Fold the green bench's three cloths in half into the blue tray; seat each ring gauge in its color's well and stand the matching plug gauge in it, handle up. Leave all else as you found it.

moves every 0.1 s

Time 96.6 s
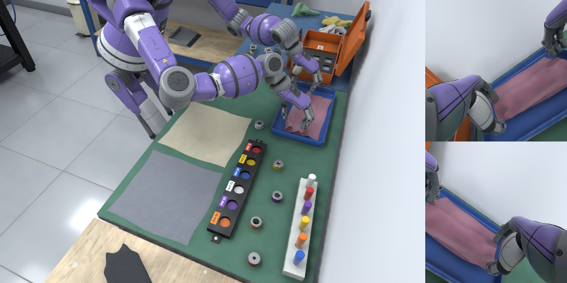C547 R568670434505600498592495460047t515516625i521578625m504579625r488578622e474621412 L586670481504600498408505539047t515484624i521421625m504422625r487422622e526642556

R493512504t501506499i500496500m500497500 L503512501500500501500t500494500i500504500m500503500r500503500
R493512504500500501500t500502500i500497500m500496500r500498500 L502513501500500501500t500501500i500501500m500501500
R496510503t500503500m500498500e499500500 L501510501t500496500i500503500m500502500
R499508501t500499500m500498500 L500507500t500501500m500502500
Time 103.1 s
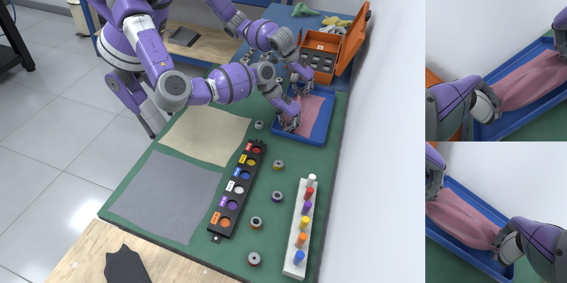C547 R562679437502600499592498461001t516540623i521555625m504557624r488553622e471625413 L583678482501600499408502539002t516460623i521443624m504442625r487446622e523645557

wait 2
R500500500 L501500500
R501499499 L501499500
R502496499 L501496499
R502494499 L502493499
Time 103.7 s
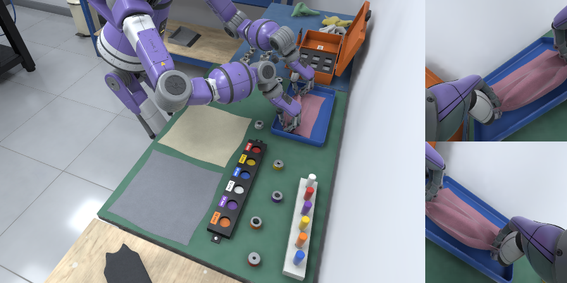C547 R563678436502600499592498461000t516541622i521555624m504557624r488553622e471625413 L584677482501600499408501539002t516460622i521443624m504442625r487446622e524644557

R503491499 L503491499500500499500
R503490499 L503491499
R504489499500500499500 L502491498
R504489499 L502490498499500499500
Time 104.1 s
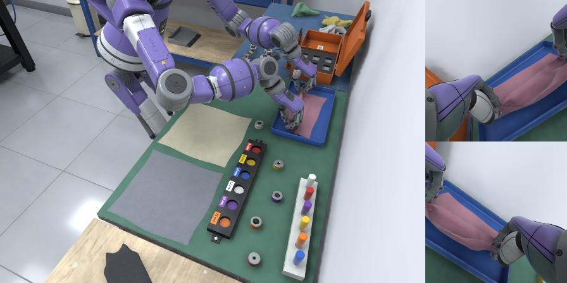C547 R564673436503600499592497461000t516541622i521555624m504557624r488553622e472623412 L585673481502600499408502539002t516460622i521443624m504442625r487446622e525643556

R504489498 L503489498
R504489498499500499500 L504488499
R505487498 L504487498500500499500
R505485498 L505486497
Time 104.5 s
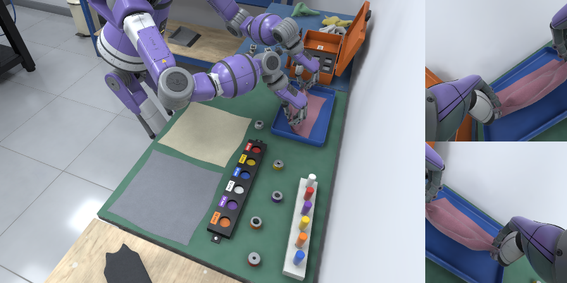C547 R566668435504600498592496461000t516541622i521555624m504557624r488553622e473622412 L586668481504600498408504539002t516460622i521443624m504442625r487446622e526642555

R506484498500500499500 L506484497499500499500
R506484498499500498500e504491497 L506484498499500499500e508492499
R507483497 L506483498499500498500
R507482497499500498500 L506483498
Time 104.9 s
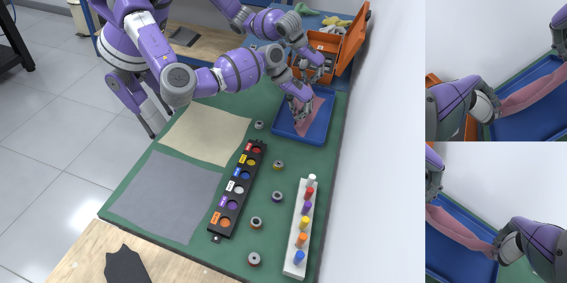C547 R569661434506600497592494460000t516541622i521555624m504557624r488553622e475618411 L589661480506600497408506539002t516460622i521443624m504442625r487446622e529639554

R507484497 L506484497500500499500
R507483497 L506483497500500498500
R506483497500500499500 L506483497499500498500
R506484498499500498500 L506483497
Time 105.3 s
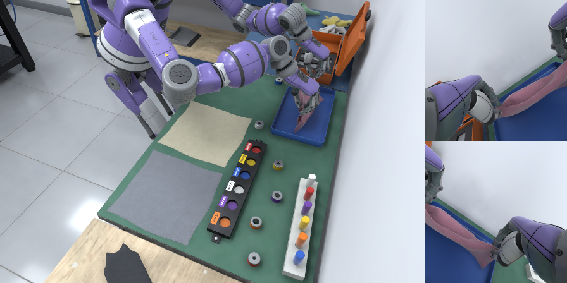C547 R572654433508600497592492461000t516541622i521555624m504557624r488553622e477615411 L592654478508600496408509539002t516460622i521443624m504442625r487446622e532636552

R506486498499500498500 L506486498499500499500
R505487498 L505487498
R504491498 L503491498500500499500
R503494499500500499500 L502495499
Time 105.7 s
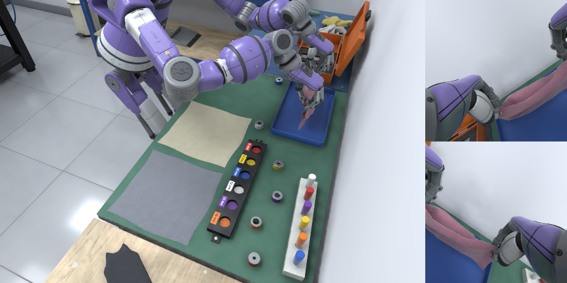C547 R574649432509599496591490461000t516541622i521555624m504557624r488553622e479613411 L593649478509599496408510539002t516460622i521443624m504442625r487446622e534634550

L501498500
hold
hold
hold
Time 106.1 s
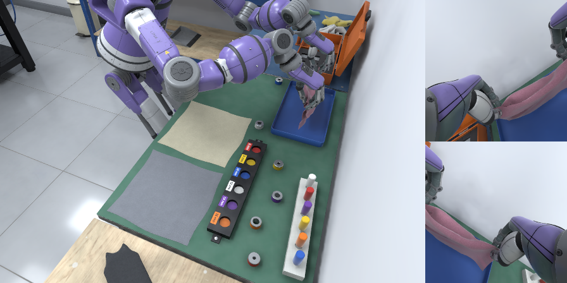C547 R574649432510599496591489461000t516541622i521555624m504557624r488553622e479613411 L594649478509599496408510539002t516460622i521443624m504442625r487446622e534634550

hold
hold
hold
hold
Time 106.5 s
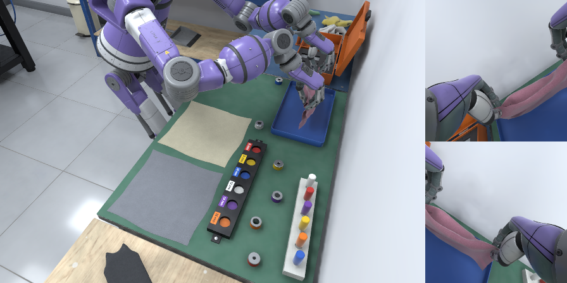C547 R574649432510599496591489461000t516541622i521555624m504557624r488553622e479613411 L594649478509599496408510539002t516460622i521443624m504442625r487446622e534634550

B496502500
B485507500
B470513500
R497497503 B459518500
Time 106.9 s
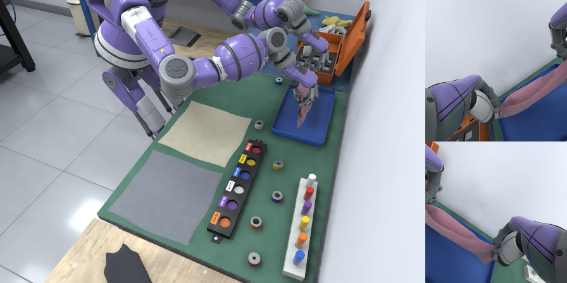C547 R568650438510599496591490461000t516541622i521555624m504557624r488553622e474613416 L588649484509600496408510539002t516460622i521443624m504442625r487446622e530634555

B455520499
B459518499
B472512500
B488506500
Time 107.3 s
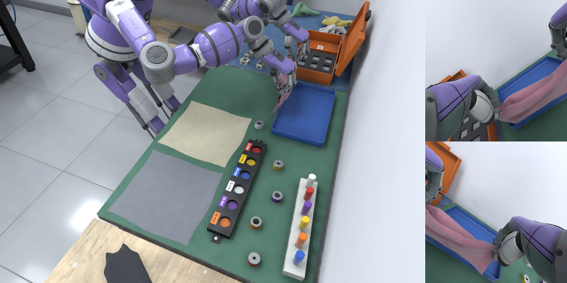C547 R556648451510599496591489461000t516541622i521555624m504557624r488553622e462613428 L576648497510599496409511539002t516460622i521443624m504442625r487446622e517634568

hold
hold
hold
hold
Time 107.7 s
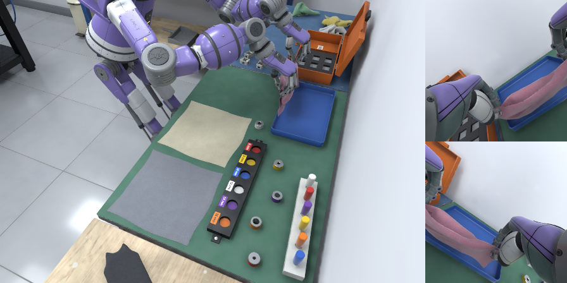C547 R557649450510599496591489461000t516541622i521555624m504557624r488553622e462613429 L577649495509599496409510539002t516460622i521443624m504442625r487446622e517634568

hold
hold
hold
R497500502 L497500502
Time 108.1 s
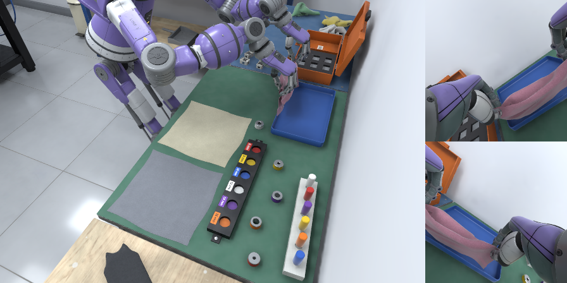C547 R557649450510599496591489461000t516541622i521555624m504557624r488553622e462613429 L577649496509599496409510539002t516460622i521443624m504442625r487446622e517634568

R492500504 L492500504
R485500508 L485500508
R480500511 L479501511
R474501514 L474501515
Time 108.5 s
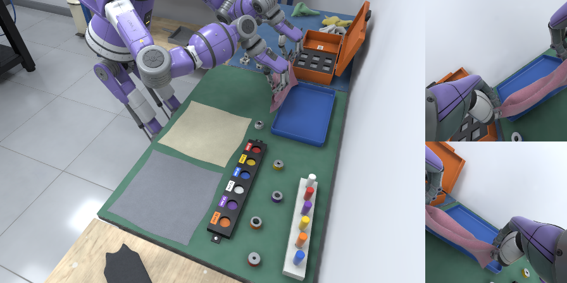C547 R551649453510599496591489461000t516541622i521555624m504557624r488553622e458615427 L571649499510599496409510539002t516460622i521443624m504442625r487446622e515636572

R470501516 L471501516
R469501517 L469501517
R469501517e487502494 L468501517
R469501516e488501494 L469501517
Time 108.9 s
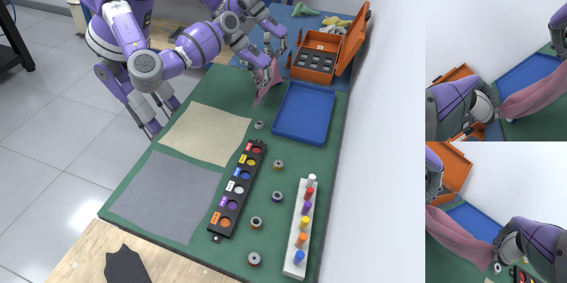C547 R537649461510599496591489461000t516541622i521555624m504557624r488553622e452617425 L557649506510599496409511539002t516459622i521443624m504442625r487446622e510642579

R469501517e488502495 L468501517
R469501517 L468501517
R469501517 L469501517
R471502516 L471502516
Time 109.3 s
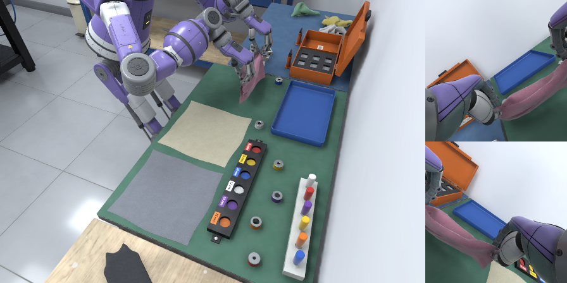C547 R524650468511599496591489461000t516541622i521555624m504557624r488553622e447618423 L543650513510599496409511539002t516459622i521443624m504442625r487446622e504645586

R475503514500499501500 L474503513e491504514
R480506510500499502500 L480506510501500501500
R485509508 L485509508
R489512506501500502500 L489511505501500502500
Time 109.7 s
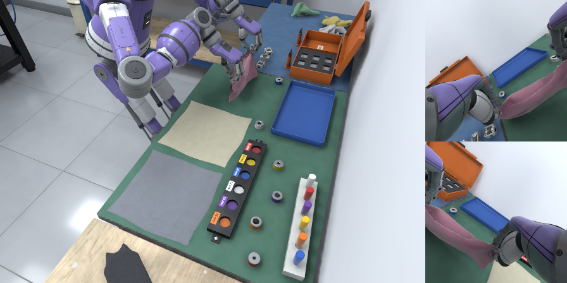C547 R516653472509600496592490461000t516541622i521555624m504557624r488553622e444620423 L535653517509600496408510539002t516459622i521443624m504442625r487446622e500647592

R492512504 L492513504501500502500
R495512502501500502500 L495512502501500502500
R499512501 L498512501
R504511499500500501500 L503511498501500502500
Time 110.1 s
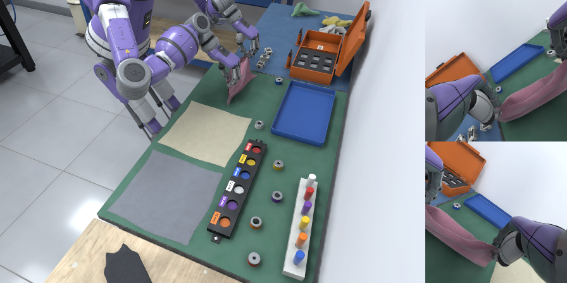C547 R514658473507600497592493461000t516541622i521555624m504557624r488553622e442623424 L534658518507600498408507539002t516460622i521443624m504442625r487446622e497649594

R508510496500500501500 L508511496
R512510494501500502500e504498500 L513510494500500501500
R514510494e505498501 L515510494500500501500
R514510494500500501500e504500502 L514510494500500501500
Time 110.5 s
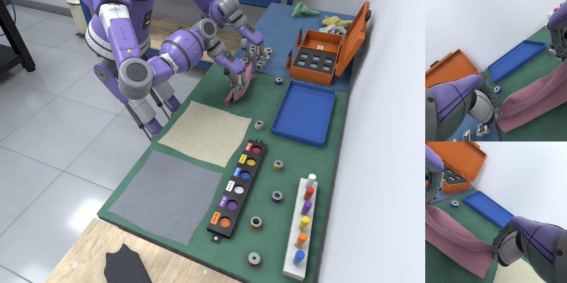C547 R519662471504600498592495461000t516541622i521555624m504557624r488553622e444623424 L539662516504600498408505539002t516460622i521443624m504442625r487446622e498649593

R514512494500500501500e504501503 L514511494501500501500
R514513494501500501500 L514513494501500501500
R514512494501500501500 L514513494500500501500
R513512494501500501500 L513513495500500501500
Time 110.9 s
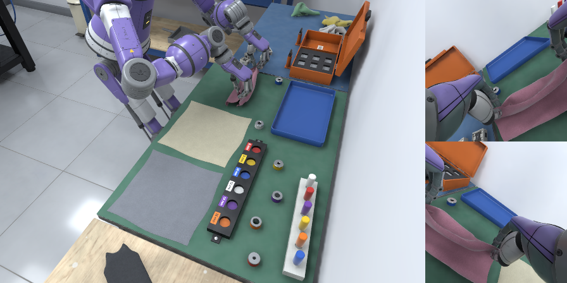C547 R525667468502600499592497461000t516541622i521555624m504557624r488553622e445623426 L544667514502600499408503539002t516460622i521443624m504442625r487446622e499648591

R513512494 L512512495500500501500
R512513495500500501500 L511512495500500501500
R510513496 L511512495500500501500
R510512496 L510512496
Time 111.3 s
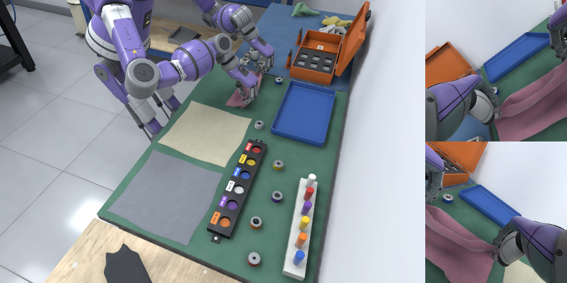C547 R530673466501600499592499461000t516541622i521555624m504557624r488553622e447625428 L549672511501600500408501539002t516460622i521443624m504442625r487446622e500648589

R509512496501500500500 L509512496
R508511497501500501500 L508511497500500501500
R507509497 L507510497
R505506497 L505507498
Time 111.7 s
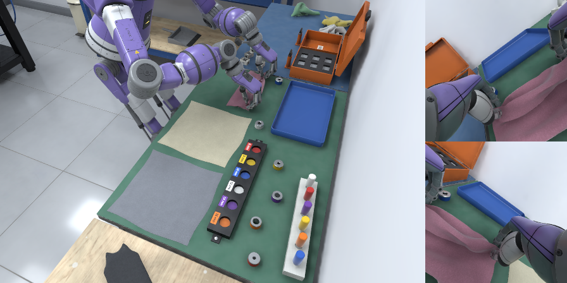C547 R533677465500600500592500461000t516541622i521555624m504557624r488553622e449626429 L552677510500600500408500539002t516459622i521443624m504442624r487446622e500648587

R503504498 L503504499
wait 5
Rt500505499
Ri500497499m500499500
R499500501t500503499r500501500 L499500500t500495499m500501500
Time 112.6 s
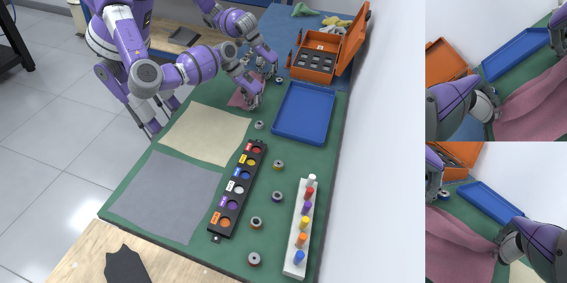C547 R534677464500600500592500461000t516542623i521556625m504557624r488553622e449626430 L553677510500600500408500539002t516459622i521443624m504442624r487446622e500648587

R499499501t500498500i500501500m500501500r500504500 L499499500t500500501i500501500m500499500r500497500
Rt499491502i500506501m500506501r500508500 L499499501t499509502i500494501m500495501r500491500
R499499500t499489502i500508501m500507501r500511500 L499499501t499511501i500493501m500494500
R499499500r500508500 L498499501r500493500
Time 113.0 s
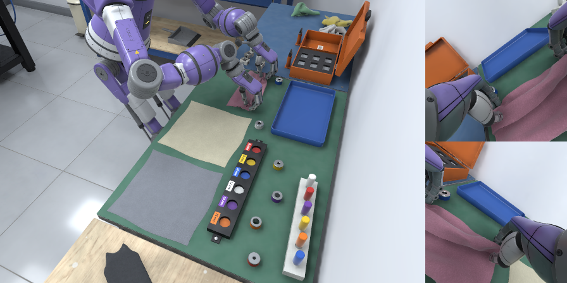C547 R533677465500600500592500461014t515533624i521562625m504563625r488562622e449626429 L552677510500600500408500539015t515468624i521438625m504437625r487438622e500648587

R498498501t500492500i500506500m500506500r500507500 L498498500t500508500i500494500m500495500r500493500
R498496501t500496500i500503500m500503500r500503500 L499496500t500504500i500496500r500495500
R498493501t500494500i500506500m500506500r500506500 L499494501t500506500i500494500m500494500r500494500
R499491500t500497500i500503500m500503500r500503500 L498492501
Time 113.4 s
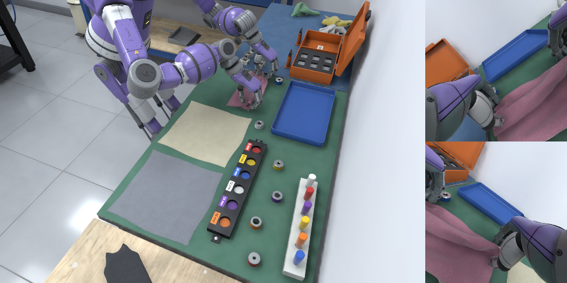C547 R532675465500600500592500461027t515526624i521568625m504568625r488569622e449626429 L552675511500600500408500539028t515474624i521432625m504431625r487431622e500648587

R498491501t500494500i500506500m500505500r500506500 L498490501501500500500t500505500i500495500m500495500r500495500
R497491501t500496500i500503500r500503500 L497490501t501504500i500496500m500496500r500496500
R496491502t500494500i500505500m500505500r500505500e501494496 L496491501t501505500i500495500m500496500r500495500
R493492503 L495493503t500505500i500496500m500496500r500496500
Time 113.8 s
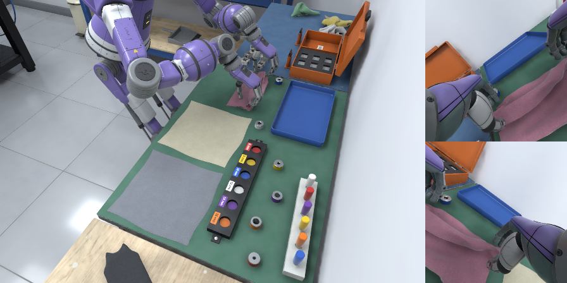C547 R531671466500600500592500461038t515520624i521573625m504573625r488574622e449624428 L550671511500600500408500539039t515480624i521426625m504426625r487425622e501648587

R491494504t500495500i500505500m500505500r500505500 L493494504t500504500i500496500m500496500r500496500
R488496505 L490496504500500499500t500505500i500496500m500496500r500496500e499500507
R486498506t500496500i500504500m500504500r500504500 L488497504m500497500
R485498506500500499500t501496500i500504500m500503500r500503500 L488498505t500504500i500496500m500496500r500496500
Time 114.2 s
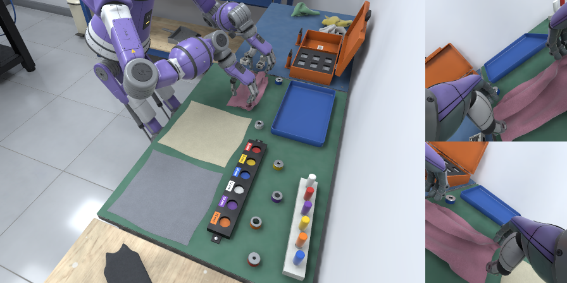C547 R526670468500600500592500461047t514516624i521578626m504578625r488579622e447624427 L546670513501600500408501539049t515485624i521421625m504422625r487421622e500648589

R485498506t501496500m500503500r500503500 L488498506499500500500
R486499506t500496500i500504500m500503500r500504500 L488498505t500503500i500497500m500497500r500496500
R488499506499500500500m500503500 L489499504m500498500r500498500
R490499504t500498500 L492500503t500502500i500498500m500498500r500498500
